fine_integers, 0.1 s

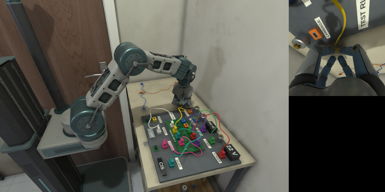R 625 56 36, 14 32 -94, -41 88 24, 18, tips 0 -21 157, 22 0 157, 0 17 156, -18 0 156. Base. Camera 295 -598 562, 14 82 -56, 98 -20 -5
62504,5562,3557,-5836,28522,4253,1834,0,-2052,15685,2206,0,15735,0,1682,15580,-1761,0,15561,0,0,0

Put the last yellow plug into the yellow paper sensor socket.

62442,5624,4308,-5857,28527,4257,1539,0,-1761,15573,1732,0,15539,0,1669,15582,-1738,0,15556,-4,0,-5
